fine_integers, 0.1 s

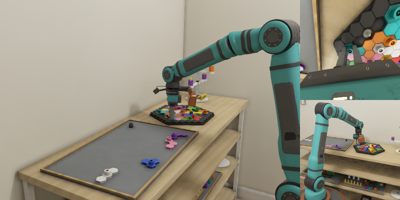R 594 -378 31, 0 0 -100, 19 -98 0, 18. Camera 433 1058 511, 18 -95 -26, -98 -19 0
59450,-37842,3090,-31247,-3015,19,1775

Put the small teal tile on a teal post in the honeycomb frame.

59441,-37804,2891,-31254,-3015,16,0
